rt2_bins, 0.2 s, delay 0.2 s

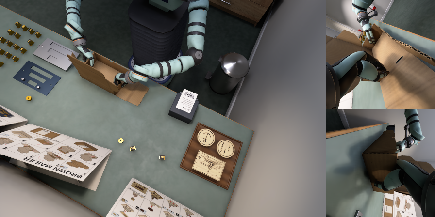R 606 -129 23, 65 10 -75, 4 98 17, 5, tips 10 31 104, 18 48 104, 4 50 105. L 607 87 32, 21 -4 -98, -7 100 -6, 0, tips 13 -34 103, 17 -43 105, 2 -46 105. Base. Camera 977 441 1022, -34 -9 -93, -46 88 8

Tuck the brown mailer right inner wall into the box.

0 125 128 138 129 138 131 224 128 126 128 128 129 128 128 129 128 128 128 130 128 128 128 250 128 129 128 128 126 128 128 126 128 128 128 128
